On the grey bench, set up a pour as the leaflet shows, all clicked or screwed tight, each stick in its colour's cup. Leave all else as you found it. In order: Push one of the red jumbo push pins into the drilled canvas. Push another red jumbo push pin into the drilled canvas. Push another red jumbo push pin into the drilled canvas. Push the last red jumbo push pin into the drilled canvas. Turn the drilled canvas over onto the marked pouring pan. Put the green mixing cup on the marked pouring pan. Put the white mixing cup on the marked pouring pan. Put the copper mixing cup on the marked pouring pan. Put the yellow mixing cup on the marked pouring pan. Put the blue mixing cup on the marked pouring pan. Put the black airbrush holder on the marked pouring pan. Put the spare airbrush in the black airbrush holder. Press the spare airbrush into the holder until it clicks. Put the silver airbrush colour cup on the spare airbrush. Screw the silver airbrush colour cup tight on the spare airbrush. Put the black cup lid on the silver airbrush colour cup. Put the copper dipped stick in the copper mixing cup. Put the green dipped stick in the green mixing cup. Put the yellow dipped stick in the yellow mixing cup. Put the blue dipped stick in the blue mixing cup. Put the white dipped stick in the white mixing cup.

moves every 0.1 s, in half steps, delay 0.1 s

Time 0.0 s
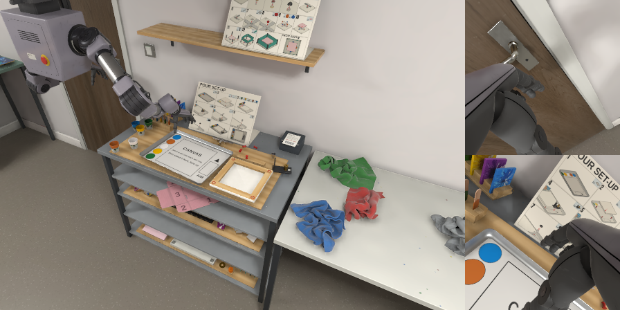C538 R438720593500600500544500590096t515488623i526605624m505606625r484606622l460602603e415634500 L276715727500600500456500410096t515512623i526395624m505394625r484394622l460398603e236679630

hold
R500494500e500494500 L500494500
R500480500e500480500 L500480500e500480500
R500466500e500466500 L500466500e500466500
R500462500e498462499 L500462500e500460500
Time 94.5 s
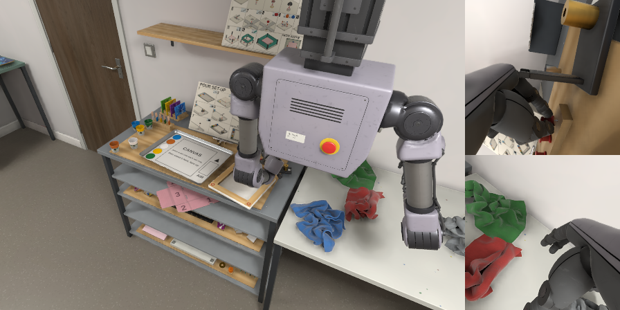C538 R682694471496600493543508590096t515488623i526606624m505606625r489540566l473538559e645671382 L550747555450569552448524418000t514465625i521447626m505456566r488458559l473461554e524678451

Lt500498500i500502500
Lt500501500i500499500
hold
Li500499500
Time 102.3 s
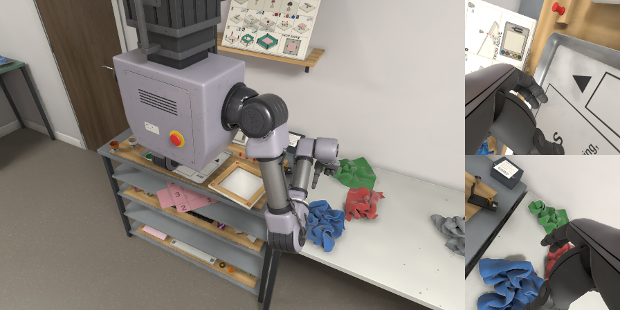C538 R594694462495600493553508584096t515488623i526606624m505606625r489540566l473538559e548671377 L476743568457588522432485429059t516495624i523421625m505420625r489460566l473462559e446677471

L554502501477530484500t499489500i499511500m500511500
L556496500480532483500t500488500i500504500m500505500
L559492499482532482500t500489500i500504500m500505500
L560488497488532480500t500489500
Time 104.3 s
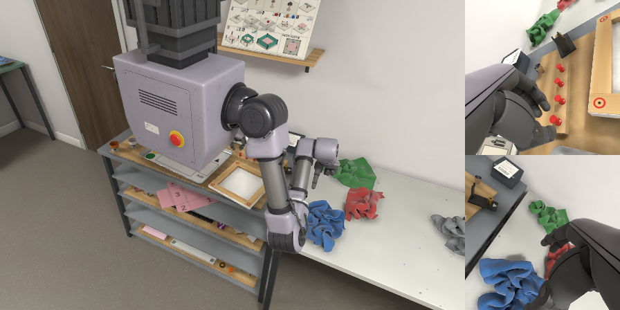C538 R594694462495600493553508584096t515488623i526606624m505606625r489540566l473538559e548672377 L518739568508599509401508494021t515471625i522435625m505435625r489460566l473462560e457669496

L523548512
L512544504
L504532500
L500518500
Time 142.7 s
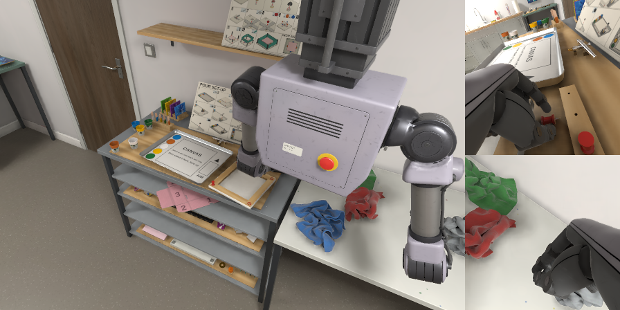C538 R684696442496600492553509584000t515542623i521552626m505549625r488542560l473539554e636672358 L525750555493593536596516477008t515470624i522438626m505456574r489460566l473462560e527676463

Lt500494500i500506500
Lt499494500i499506500
Lt499495500i499506500
Lt499498499i500503499
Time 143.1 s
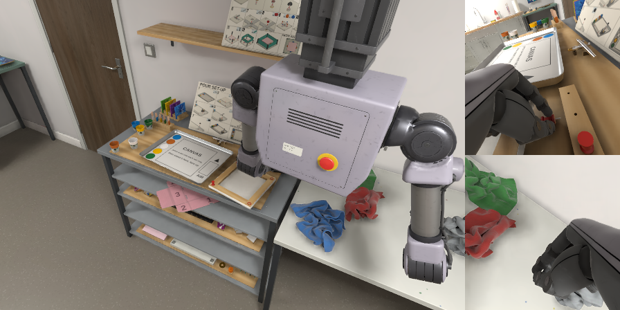C538 R684696442496600492553509584000t515542623i521552626m505549625r488542560l473539554e636672358 L525750555493593536596516477000t516464625i521444627m505456574r489460566l473462560e527676463

Lt500495498i499506497m500500499r500500499l500500499
Lt500492497i499509496m500500497r500500497l500500498
Li499508497l500500497
Lt501491497m500500497r500500497
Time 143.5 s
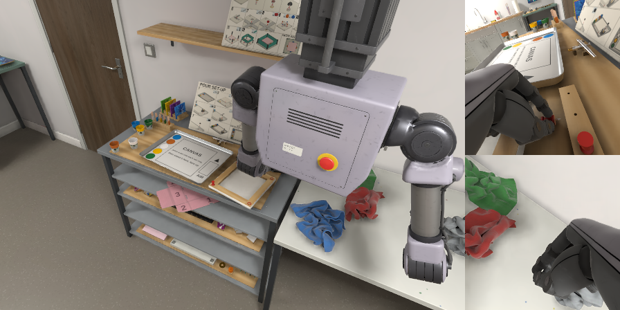C538 R684696442496600492553509584000t515542623i521552626m505549625r488542560l473539554e636672358 L525751555493593536596516478000t515463624i521446626m505456572r489460564l473462558e527676463

Lm500500497r500500497l500500498
Lt501492498m500500497l500500498
L499500497i499508497m500500497r500499498l500499498
L499482497
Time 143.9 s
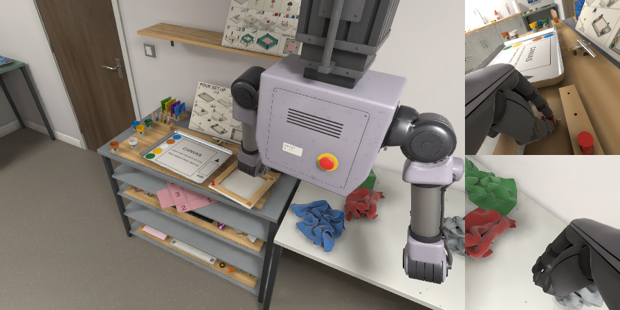C538 R684696442496600492553509584000t515542623i521552626m505549625r488542560l473539554e636672358 L525751555493593536596516478000t515463624i521446626m505456568r489460561l473462555e527676463

L500462500
Ri500498499 L502444505498504504500m500500499r500499499l500500499
L500440509495510509500t502495499i499506498
L497460510490516515500
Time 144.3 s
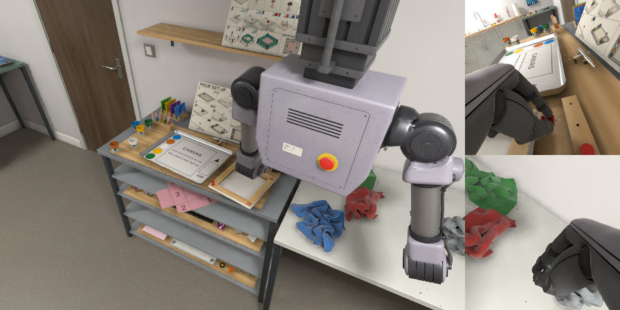C538 R684696442496600492553509584000t515542623i521552626m505549625r488542560l473539554e636672358 L525742555492593535595517476000t514463624i521446626m505456567r488459560l473461554e526677460

L495482513487522520500t502494498
L496496516485526524500
L496500516484526526500
L496502516484526526500
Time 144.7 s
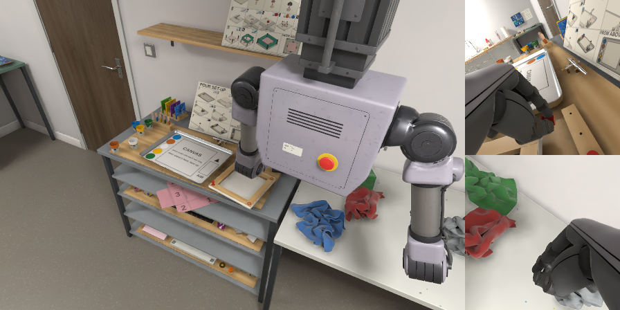C538 R684696442496600492553509584000t515543622i521553626m505549625r488542560l473539554e636672358 L524739558481595527585529457000t515463624i521446626m505456567r488458559l473461554e525677462

L498502517484526526500
L497502514485526524500
L498504512484526523500
L496504512483526525500
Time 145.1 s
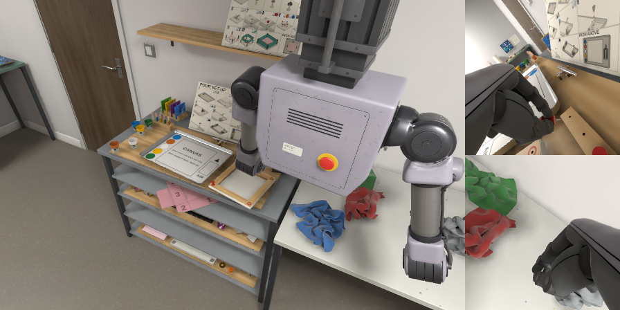C538 R684696442496600492553509584000t515543622i521553626m505549625r488542560l473539554e636672358 L523739560471593521572536440000t515463624i521446626m505456567r488458559l473461554e525676464

L497504514484526526500
L497504514485526524500
L497504514485526524500
L497502514484526523500
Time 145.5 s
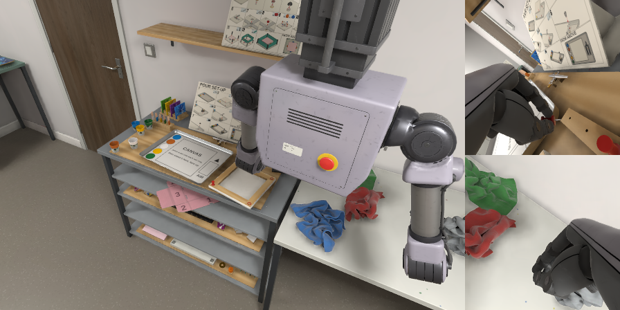C538 R684696442496600492553509584000t515543622i521553626m505549625r488542560l473539554e636672358 L522740563458589517552539424000t515463624i521446626m505456567r488458559l473461554e526675466

L496504512484526523500
L495504513484526526500
L495504513484526526500
L497504514484526523500
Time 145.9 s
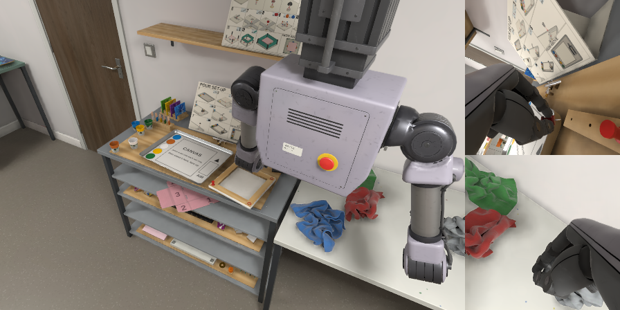C538 R684696442496600492553509584000t515543622i521553626m505549625r488542560l473539554e636672358 L520740566445582516530537412000t515463624i521446626m505456567r488458559l473461554e525675468

L498504512484526523500t503494499
L496504512485524524500
L496504512487522520500
L497504510489520517500
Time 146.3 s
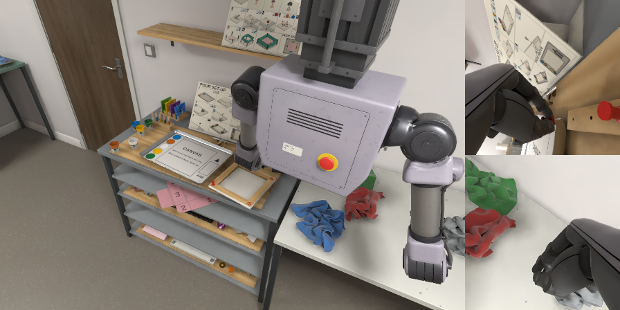C538 R684696442496600492553509584000t515543622i521553626m505549625r488542560l473539554e636672358 L519741568435574518508530405000t516463625i521446626m505456567r488458559l473461554e525674470

L496504507491516513500
L498502504494510508500
hold
hold
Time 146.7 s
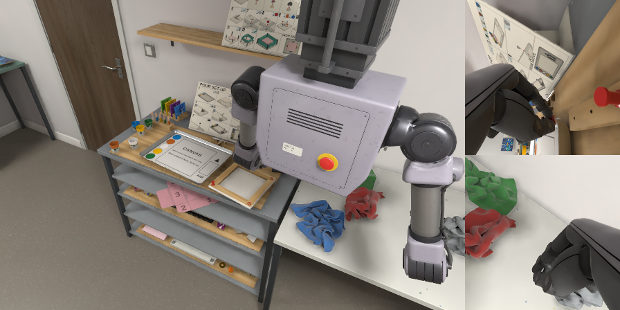C538 R684696442496600492553509584000t515543622i521553626m505549625r488542560l473539554e636672358 L519741570431569520497524403000t516463625i521446626m505456567r488458559l473461554e524674471

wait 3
L498500499
Ri500497499
hold
hold
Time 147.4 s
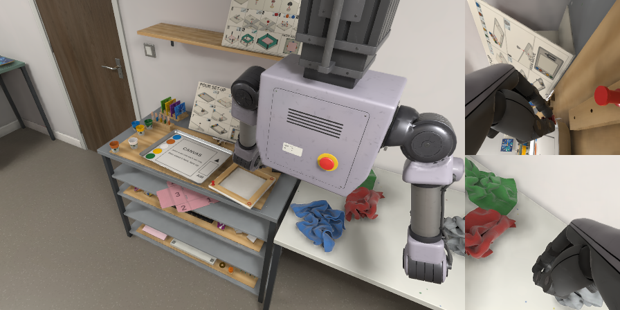C538 R684696442496600492553509584000t515543622i521553626m505549625r488542560l473539554e636672358 L519741570431570520497524403000t516463625i521446626m505456567r488458559l473461554e523674470

hold
L502504501
L502508501
L503508499
L503508499
L503508499
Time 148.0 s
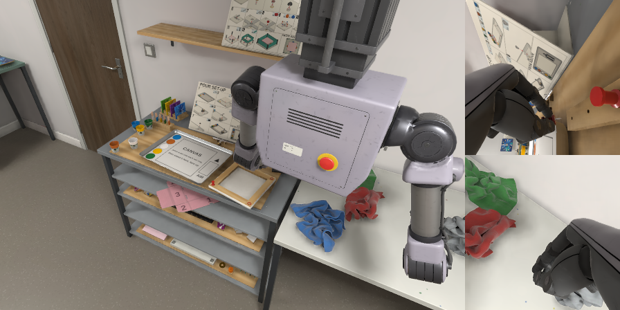C538 R684696442496600492553509584000t515543622i521553626m505549625r488542560l473539554e636672358 L519742570431570520497524403000t516463625i521446626m505456567r488458559l473461554e524674471

L502508501t501494498
L502508501
L502508501
L502508501
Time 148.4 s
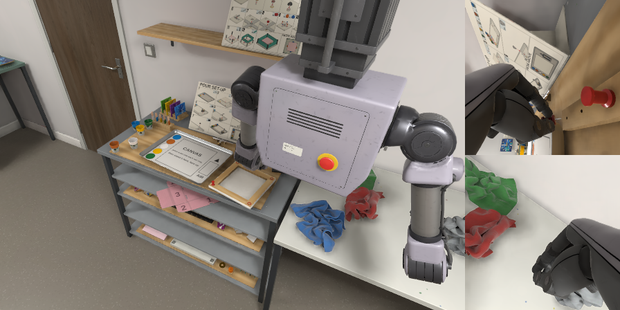C538 R684696442496600492553509584000t515543622i521553626m505549625r488542560l473539554e636672358 L519744570431570520497524403000t516463625i521446626m505456567r488458559l473461554e525673473

L503508499
L503508499
L504508500
L500500500
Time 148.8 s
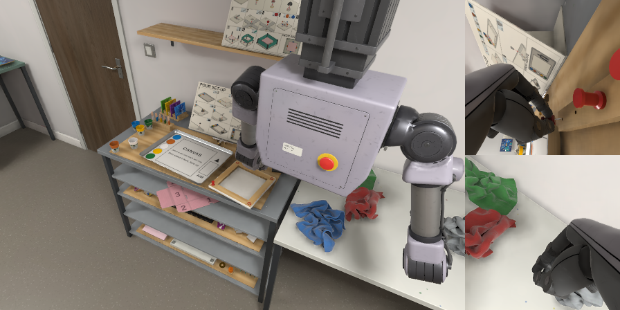C538 R684696442496600492553509584000t515543622i521553626m505549625r488542560l473539554e636672358 L520745570431570520497525403000t515463625i521446626m505456567r488458559l473461554e526673474

Lt502493498i499507498
Lt503493498m500500499r500500499l500499499
Li499507497
hold
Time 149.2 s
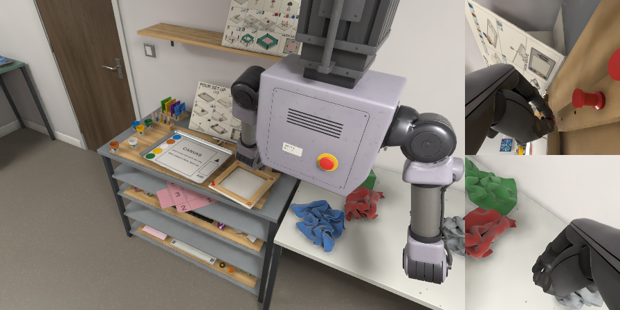C538 R684696442496600492553509584000t515543622i521553626m505549625r488542560l473539554e636672358 L520745570431570520497524403000t515463625i521446626m505456567r488458559l473461554e526673474

hold
L497498501t502494498i500506498
L496494500
Lm500500501r500500501l500500501
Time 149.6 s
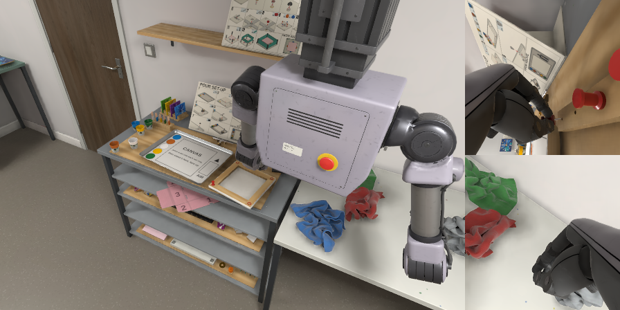C538 R684696442496600492553509584000t515543622i521553626m505549625r488542560l473539554e636672358 L520745570431570520497524403000t516463625i521446626m505456566r488458558l472461553e526673473

hold
hold
hold
L503500499
L506500497
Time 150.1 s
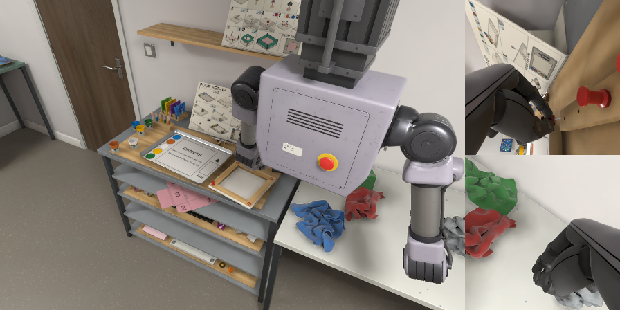C538 R684696442496600492553509584000t515543622i521553626m505549625r488542560l473539554e636672358 L519745570431570520497524403000t516463624i521445626m505456567r488458559l472461554e525673473

L506502497
L506506497
L504508500
L504508500
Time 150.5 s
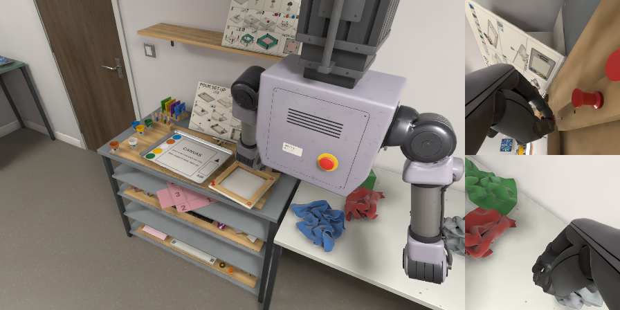C538 R684696442496600492553509584000t515543622i521553626m505549625r488542560l473539554e636672358 L520745569431570520497524403000t516463624i521445626m505456567r488458559l472461554e526673473

hold
L502502501
hold
hold
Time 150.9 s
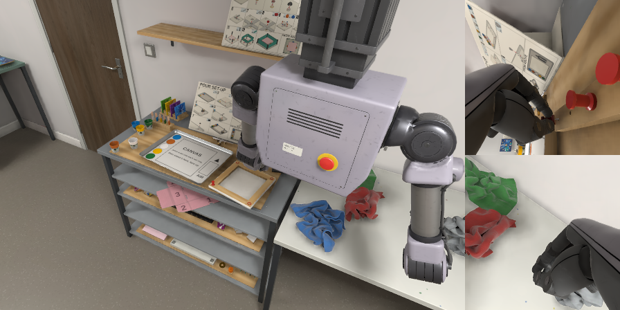C538 R684696442496600492553509584000t515543622i521553626m505549625r488542560l473539554e636672358 L521746569431570520497524403000t516463624i521445626m505456567r488458559l472461554e527673474

Lt501496499i500505499
Lt500498500i500502500
Lt500501500i500499500
hold
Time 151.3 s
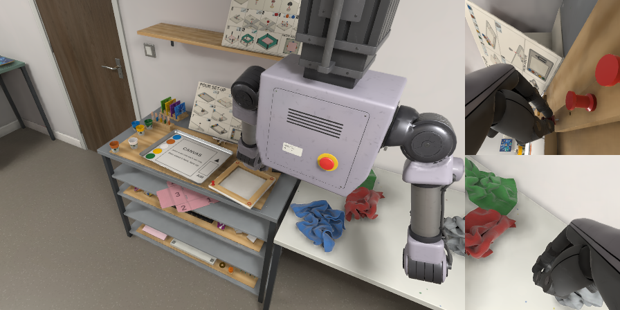C538 R684696442496600492553509584000t515543622i521553626m505549625r488542560l473539554e636672358 L521746569431570520497524403000t515464625i521445627m505456567r488458559l472461554e527673474

Li500499499
Lt500501500i500499500
Lt500503500i500497500
Lt500507500i501493500m500500502r500501502l500501502
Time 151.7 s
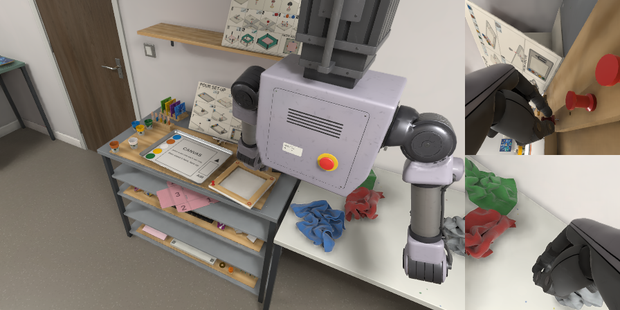C538 R684696442496600492553509584000t515543622i521553626m505549625r488542560l473539554e636672358 L521746569431570520497524403001t515465625i521443626m505456567r488458559l472461554e527673474

Lt500509500i501491500m500500505r500501504l500501503
Lt500506500m500500506r500501505l500501504
Lr500501504l500501503
Lm500500503l500501503
